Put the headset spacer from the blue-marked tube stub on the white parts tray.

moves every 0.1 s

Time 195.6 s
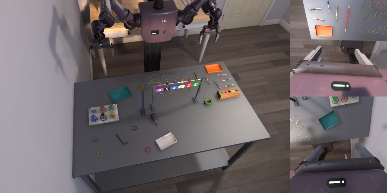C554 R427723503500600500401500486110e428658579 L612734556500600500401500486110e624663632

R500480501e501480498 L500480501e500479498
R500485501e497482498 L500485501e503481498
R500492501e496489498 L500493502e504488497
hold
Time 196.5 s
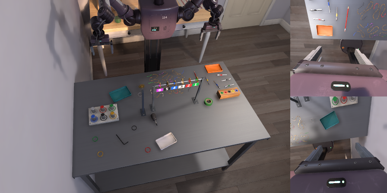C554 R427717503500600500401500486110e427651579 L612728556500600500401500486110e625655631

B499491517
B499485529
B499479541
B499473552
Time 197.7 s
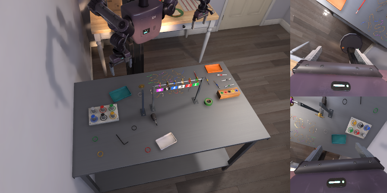C554 R463717463500600500420500440110e426651529 L599728599500600500420500440110e573655671

B499472554
B499477544
B499484533
B499490520
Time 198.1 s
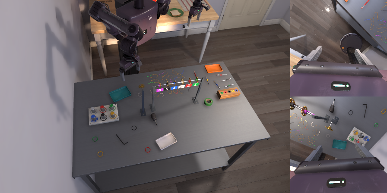C554 R476717455500600500430500429110e431651516 L592728609500600500429500429110e556655677

B500496508
hold
R500499502
hold
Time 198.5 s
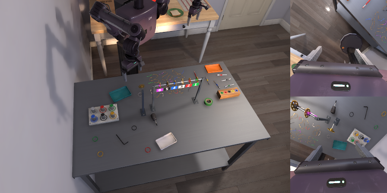C554 R478717455500600500431500428110e431651514 L591728610500600500431500428110e554655677

hold
hold
R493501499500501500500
R487503496500502500500e498499502
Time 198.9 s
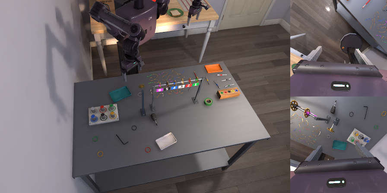C554 R477717454500600500430500428110e431651514 L591728610500600500430500428110e554655677

R479506493500503500500e496499504
R472508490500504500491e493500503
R463512487500505500500e487504500
R457516485500507500482e483509496
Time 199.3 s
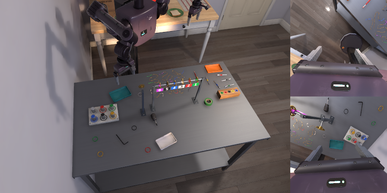C554 R465721450500600500426500433110e426651516 L591728610500600500431500428110e554655677

R455521484500507500500e482512494
R455524483499507500473e485511495
R457526484499507500500e486512494
R459528485500507500488
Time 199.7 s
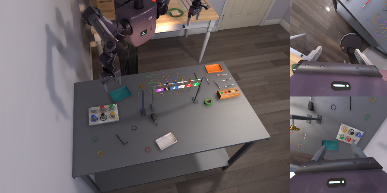C554 R445732442501600500419501441083e418657513 L591728610500600500430500428110e554655677

R461531486500507501500
R463533487499508501491
R464535488499508500500
R466538488500507500490
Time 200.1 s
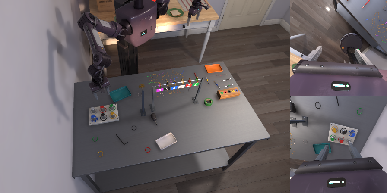C554 R431745436500600500413500450065e412665509 L591728610500600500430500428110e554655677

R468539489499507500500
R470540490499507501495
R473541491500507501500
R475541491500507500500
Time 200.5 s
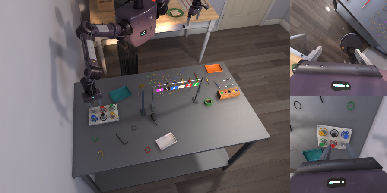C554 R415766430500600501408500461050e408676503 L591728610500600500430500428110e554655677

R478536492499506500500
R482528495499505500500e498516492
R487519497499504500500
R492512499
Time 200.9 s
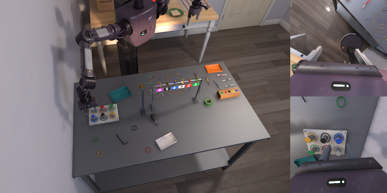C554 R407779427501600500405501468050e407684499 L591728610500600500430500428110e554655677

R497505500
R499500501
hold
R500499502
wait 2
R500498502
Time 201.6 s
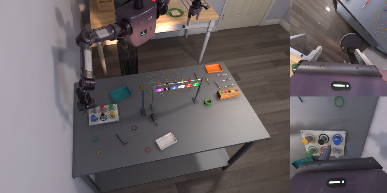C554 R406781426500600500405500469050e406685499 L591728610500600500430500428110e554655677

R501498503
hold
hold
R499498502
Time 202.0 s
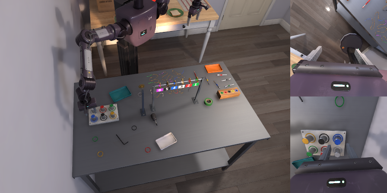C554 R406781426500600500405500469050e406685499 L591728610500600500430500428110e554655677

hold
R500500502500501500500
R501503501
R502507500500500500496
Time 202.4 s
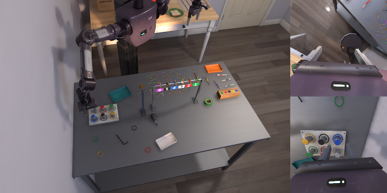C554 R406781426500600500405500469050e406686499 L591728610500600500430500428110e554655677

R503511500
R502515500
R502518500
R501520501500501501500
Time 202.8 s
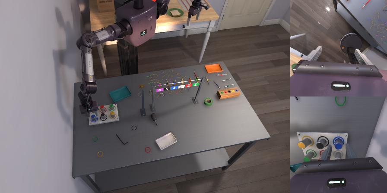C554 R407789426500600500405500469046e407689497 L591728610500600500430500428110e554655677

R500521501
R500520502499500500500
R500517502
R500512502
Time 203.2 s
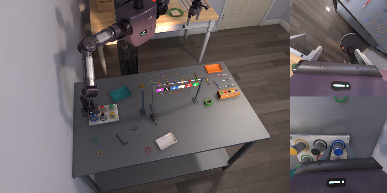C554 R407797426500600500405500470046e407695495 L591728610500600500430500428110e554655677

R500508501
R500505501
R500502502
hold
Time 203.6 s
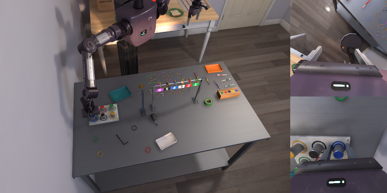C554 R407800426500600500405500470046e407696494 L591728610500600500430500428110e554655677

hold
R500499502500500500478
hold
hold
hold
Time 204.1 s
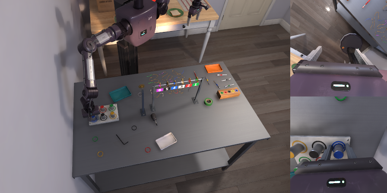C554 R408800426500600500405500470037e407696494 L591728610500600500430500428110e554655677

hold
hold
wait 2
R499497502
R499495502
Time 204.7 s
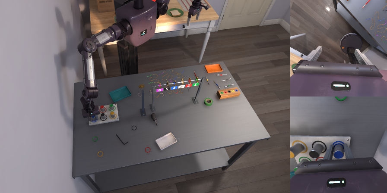C554 R408800426500600500405500470034e407696494 L591728610500600500431500428110e554655677

R499493502
R499492502
R500492502
R500493502
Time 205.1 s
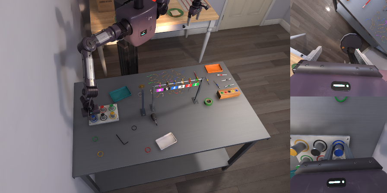C554 R408798426500600500405500470034e407695495 L591728610500600500431500428110e554655677

R500493502
R499493502
R499492502
R499492502
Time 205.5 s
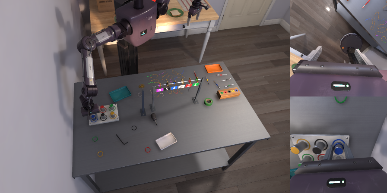C554 R408796426500600500405500470034e406694495 L591728610500600500430500428110e554655677

R499493502
R499493502
R499493502
R500493502
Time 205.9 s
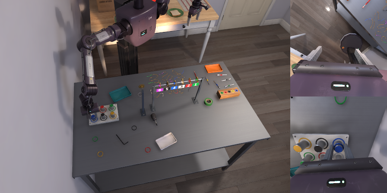C554 R408793426500600500405500470034e406692496 L591728610500600500431500428110e554655677

R500493502
R499492502
R499492502
R499492502
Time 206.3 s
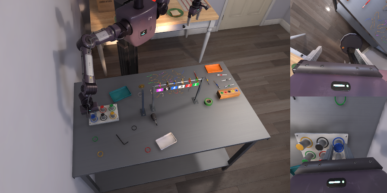C554 R407790426500600500405500470034e406691496 L591728610500600500430500428110e554655677

R501489501
R501487500500500500506
R501487496498502500500
R501489489495505499500
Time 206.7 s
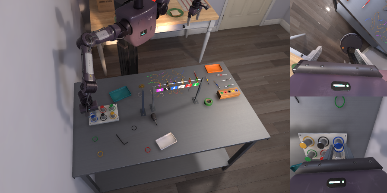C554 R407786425500600500405499470034e406689497 L591728610500600500430500428110e554655677

R502493481491508499500
R502497475489510499500e498505500
R502499472488511499500
R502499471487511499500
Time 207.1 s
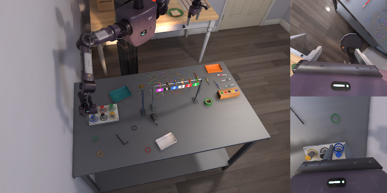C554 R408784414500599484401498485034e405691497 L591728610500600500430500428110e554655677

R503499471487511499500
R503499472487510498500
R501498474488510499500
R501498476489510499500
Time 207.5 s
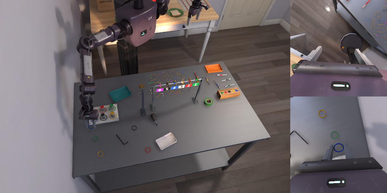C554 R409784401498594466400498502034e405696496 L591728610500600500430500428110e554655677

R502498482491507499500
R501499489494505499500
R500498495
R500498500
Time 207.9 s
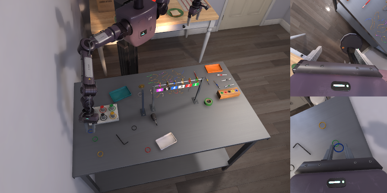C554 R410784394496591458401500510034e405698495 L591728610500600500430500428110e554655677

hold
hold
B500500501
B500500508
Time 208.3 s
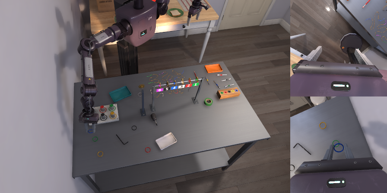C554 R410784394496591458401500510034e405698495 L591728610500600500431500428110e554655677

B500500520
B500500534
B501500547
B501500558
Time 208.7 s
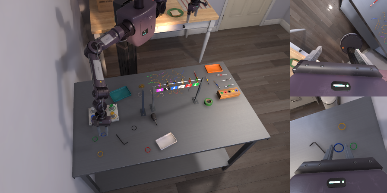C554 R436784388501591458400500498034e417698489 L590728624500600500440500420110e547655685

B501499565
B500499570
R498499502499500500500 B500500572
B501500571
